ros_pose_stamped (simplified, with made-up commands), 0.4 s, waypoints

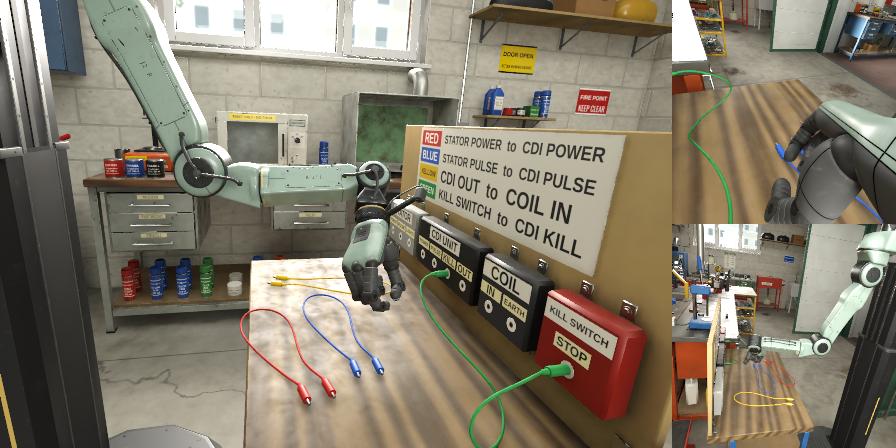R 574 -225 77, 32 -28 -90, -71 -71 -3, 13, tips 22 33 128, 23 79 131, 8 52 89, -13 48 80. Base. Camera 337 -809 395, 21 94 -26, 98 -20 4
pose: {position: {x: 0.5738, y: -0.2248, z: 0.0770}, orientation: {x: 0.901, y: -0.375, z: 0.207, w: 0.071}}
gripper: {position: 0.0132}
thumb: {thumb_x: 0.0220, thumb_y: 0.0334, thumb_z: 0.1284}
index: {index_x: 0.0230, index_y: 0.0794, index_z: 0.1306}
middle: {middle_x: 0.0082, middle_y: 0.0520, middle_z: 0.0895}
ring: {ring_x: -0.0134, ring_y: 0.0483, ring_z: 0.0796}
base: {forward: 0.0000, left: 0.0000, turn_left: 0.000}

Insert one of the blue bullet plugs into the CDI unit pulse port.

pose: {position: {x: 0.5309, y: -0.2651, z: 0.0374}, orientation: {x: 0.823, y: -0.526, z: 0.176, w: 0.126}}
gripper: {position: 0.0136}
thumb: {thumb_x: 0.0221, thumb_y: 0.0329, thumb_z: 0.1284}
index: {index_x: 0.0229, index_y: 0.0792, index_z: 0.1305}
middle: {middle_x: 0.0082, middle_y: 0.0520, middle_z: 0.0896}
ring: {ring_x: -0.0133, ring_y: 0.0483, ring_z: 0.0790}
base: {forward: 0.0002, left: 0.0000, turn_left: 0.000}
